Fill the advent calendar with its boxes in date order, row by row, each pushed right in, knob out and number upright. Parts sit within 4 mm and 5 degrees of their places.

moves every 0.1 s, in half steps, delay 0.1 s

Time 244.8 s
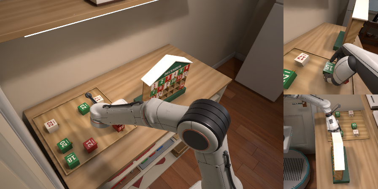C545 R475703410472591532575500566032t521529677i522604678m509561606r486558594l470555584e543591315

Rt500506500i500494500
Rt500501500i500499500
Rt501509498i501491498m500500498r500500498l500500499
Rt501519495i502481495m500499495r500500496l500500496
Rt502526493i503474493r500500496l501501496
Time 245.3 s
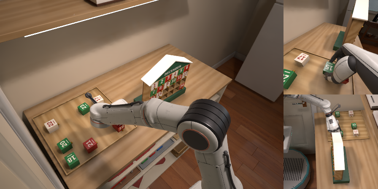C545 R475703410472591532575500566026t522533677i522599678m509561604r486557593l470556584e543591315

R503496500m500500495r500500496l501501496
R503482500t502526493i503474493m500500495r500500496l501501496
R501466498t502525494m500500495r500501496
R501452498500504500500m500500496r500501496l500501497
R498450496500510500500m500500496r500501496l500501497
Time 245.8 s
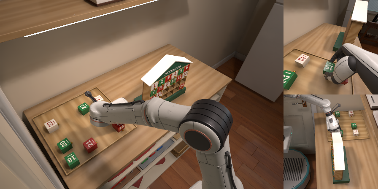C545 R475699410472591532575500566024t521534676i521599678m509561596r486558586l470557577e545590313

R484458488502524501500m500500496r500501496l500501497
R470468477502540501500
R459480462502552501500m500501497r499501497l500501498
R457488448500558503500
R461502438499560502500m500502498r499502498l500501499
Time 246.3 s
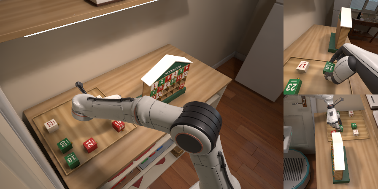C545 R468689404483590541592500538024t521534676i521599678m509562590r486559581l469559573e533596315

R468514436497562500500
R479526444497558500500
R488534456497552500500
R497542478497534500500
R500546493497516500500
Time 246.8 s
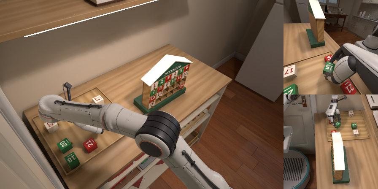C545 R463695390505590543599501487025t521534676i521599678m509563589r485560580l469560572e516612321

R503540500498504499500
R503530500
R503516500
hold
hold
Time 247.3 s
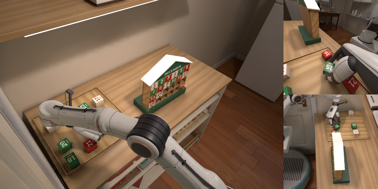C545 R463703390508591542599499483025t521534676i521599678m509563589r485560580l469560572e513615322

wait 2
Rt501513497i502487497
Rt501500500i500499500
Rt500499500i500501500
Rt500499500i500501500
Rt500499500i500502500
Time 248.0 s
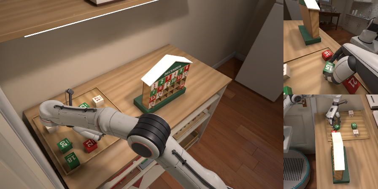C545 R463703390507591542599500483028t522532677i521601678m509563589r485560580l469560572e514615322

Rt500498500i500502500
Rt500495500i500505500m500499506r500500504l501497503
Ri500504500m500498510r500498505l500498504
Ri500502500m500499512r501496506l501498508
Rt500499500m500500509r500498508l501499505
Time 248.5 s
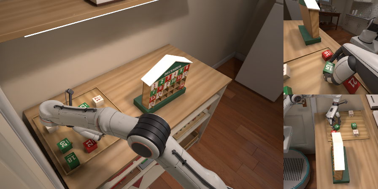C545 R463703390507591542599500483035t522527677i521606678m509561597r486559584l469557576e514615322

R503490500
R503472500m500500503r500501505l500500502
R504466498502492501500r500500503l500500502
R506474499502476501500r500500503l500500502
R509484502501458498500l501500502
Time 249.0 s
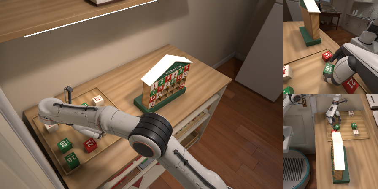C545 R463699390505590542599500488035t522527677i521606678m509561605r486557593l469556582e517610319

R514488505503442500500l501500502
R514490505503430500500
R515492504503424502500l500499501
R516492505503424502500
R519494504502426504500
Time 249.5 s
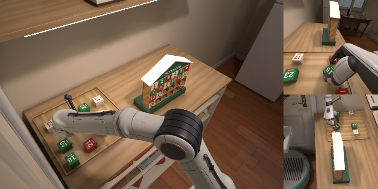C545 R464697392479590539588500547035t522526677i521606678m509561605r486557594l469556584e538592309

R518498503504428505500l501500500
R520500500504426505500
R520502500505430504500
R521502498505436504500
R517510498505446504500
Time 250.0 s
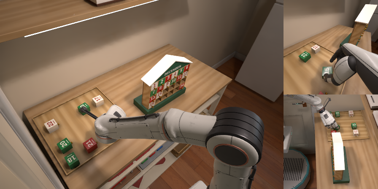C545 R467697391456588519540501592035t522526677i521606678m509561605r486557594l470555584e561584302

R511518498503464502500
R506526499500480503500
R503528500
R503520500
hold
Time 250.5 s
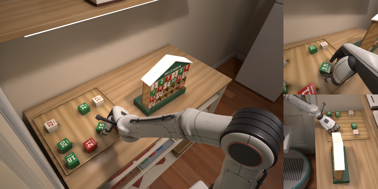C545 R468703390450586508517500599035t522526677i521606678m509561605r486557594l470555584e562584303

R502500501
hold
hold
Rt500505500i500495500
R501498498
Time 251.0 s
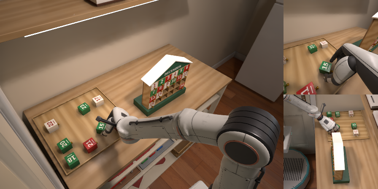C545 R468704390450586509517500599034t522528677i521605678m509561605r486557594l470555584e562584303

Rt500505500i500495500
Rt500504500i500495500
Rt500504500i500495500
Rt500504500i500495500
Rt500504500i500495500
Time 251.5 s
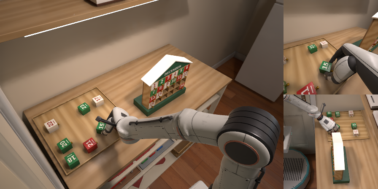C545 R468704390450586509517500598023t522535677i522598678m509561605r486557594l470555584e562584303

Rt500503499i500496499
Rt501513497i502486497m500501497r500500496l500501497
Rt502522494i503478493m500500495l501500496
R503490500t502525493i503475492r500500496l501501496
R503478500t502526493i503475492m500500495r500500496l501501496
R503460500m500500496r500500496
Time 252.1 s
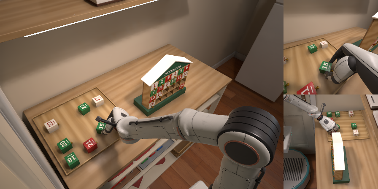C545 R468703390450586509517500599020t522536676i521595677m509561600r486557590l470556580e563583302

R504446501500502500500i504476493m500500496r500501496l500501497
R522442501500506503500m500500496r500501496l500501497
R549446504499514504500
R582456511499520502500m500500496r499501496l500501497
R610468520498526499500
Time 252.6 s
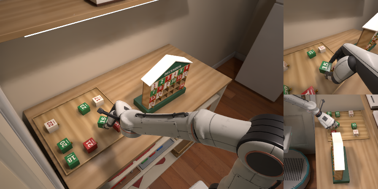C545 R475689391449585513525500597020t522536676i522595678m509562594r486558584l470558575e574582293

R623482522497528498500m500501497r500501497l500501498
R629488521498530496500
R626490522498528493500m500502498r500502498
R628492523498530493500
R629492524498530493500
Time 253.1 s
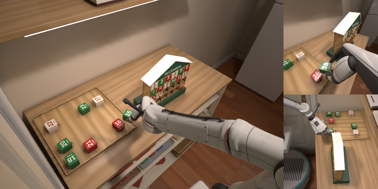C545 R508684397456587523548501588021t522536676i522595678m509564589r486560580l469559573e586583281

R630492527499530492500
R624492538500528493500
R618490553502528494500
R603490569502526497500
R589492589504522498500
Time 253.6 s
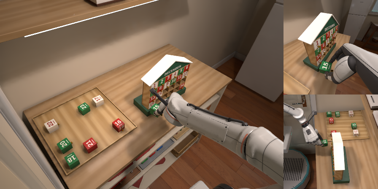C545 R541682407465588532568500574022t522536676i522595678m509564589r486560580l469559573e583584275

R571494596506516499500
R551496586508512503500
R533496570506508505500
R514498548506506505500
R502498527
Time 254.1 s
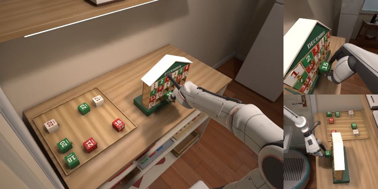C545 R555681429466586538575501566022t522536676i522595678m509564589r486560580l469559573e577582289

R499498512
hold
hold
hold
hold
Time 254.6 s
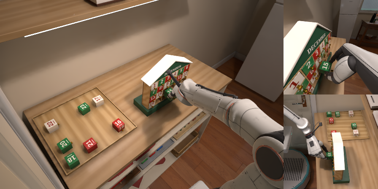C545 R555681431466585540576500565022t522536676i522595678m509564589r486560580l469559573e576582291

hold
R498498499
hold
R498500499
hold
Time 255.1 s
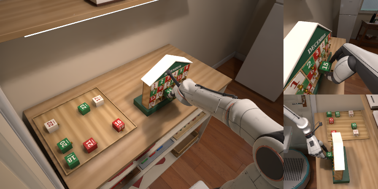C545 R555681431466585540576500565022t522536676i522595678m509564589r486560580l469559573e576582291

hold
R499500502499500502500
R496500505496502502500
R494500508
R491500508500502500500
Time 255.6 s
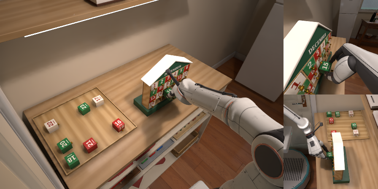C545 R554681432466586539576502565022t522536676i522595678m509564589r486560580l469559573e576582292

R491502508500504500500
R491502508502506501500
Rt505526493i503476493r499501499
hold
hold
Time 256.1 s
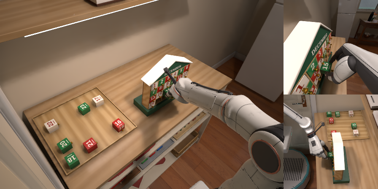C545 R553681433467585540578501562021t520536676i522595678m509564589r485561579l469559572e575582294

R490504510t505527493i503474493
R484504518500502500500t505528492i503473492
R480506523i504473492
R479508522t507529492
R484506518500500500500
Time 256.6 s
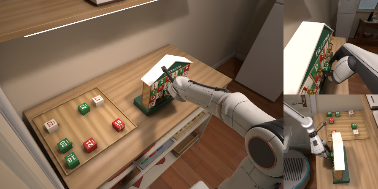C545 R550681436467585541579501561021t520537676i521595678m509564589r485561579l469559572e574582298

hold
hold
hold
R496504502t503515497i502486497
R498500499t499500500i500499500
R500500497t500499500i500501500
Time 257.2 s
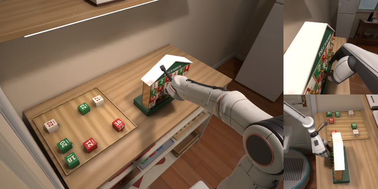C545 R549681437467585541579501561023t520536676i521596678m509564589r485561579l469559572e574582298

R505500494t500498500i500501500
R518500479502494501500t500498500i500501500
R529500462504490501500t500498500i500502500
R512498457506486502500t501496500i501505500m500498506r500498505l501498503
R489500462505484504500m500499508l501497505
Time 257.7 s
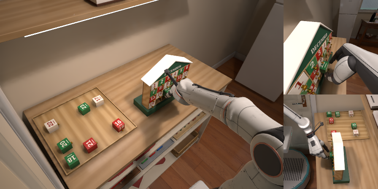C545 R552681430464584540575500567028t520532676i521601678m509563590r485560581l469559573e577582290

R476504472504484505500m500500508r500498510l501497507
R473506482504486505500m499500509r500499507
R476510499m499499507r500500505
R476510515m500499505r500500503l501500502
R476508525500498500500m500500503r500500503l501500502
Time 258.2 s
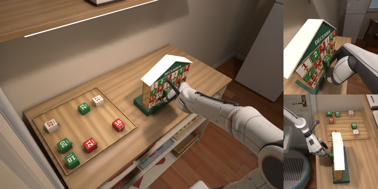C545 R547683427458582539569500572031t521530676i520604678m509562603r486558591l470556581e577582288

R473504530l500500503
R472502527r500499502
R475500524l500500502
R484500515i502498500l501500501
hold
